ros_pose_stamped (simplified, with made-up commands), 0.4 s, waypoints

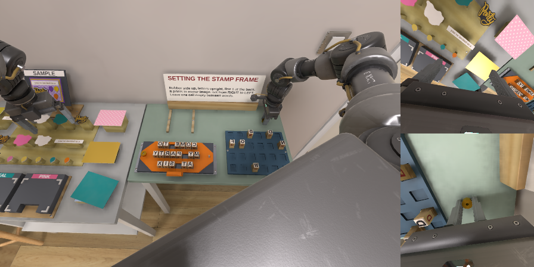R 460 -583 9, 0 0 -100, 87 -50 0, 23. L 701 236 205, 1 0 -100, -10 -100 0, 110. Base. Head -28 55. Camera 113 -34 716, 50 -27 -82, -47 -88 0
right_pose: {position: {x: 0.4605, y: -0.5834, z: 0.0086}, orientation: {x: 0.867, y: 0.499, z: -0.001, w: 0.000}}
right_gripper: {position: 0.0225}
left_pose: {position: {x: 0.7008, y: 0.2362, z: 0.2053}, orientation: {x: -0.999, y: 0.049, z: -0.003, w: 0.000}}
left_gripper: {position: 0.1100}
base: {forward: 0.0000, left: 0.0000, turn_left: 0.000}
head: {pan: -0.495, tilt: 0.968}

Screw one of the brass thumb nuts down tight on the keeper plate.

right_pose: {position: {x: 0.4605, y: -0.5834, z: 0.0486}, orientation: {x: 0.866, y: 0.499, z: 0.000, w: 0.001}}
right_gripper: {position: 0.0000}
left_pose: {position: {x: 0.6818, y: 0.2010, z: 0.1853}, orientation: {x: -0.999, y: 0.049, z: -0.002, w: -0.005}}
left_gripper: {position: 0.0658}
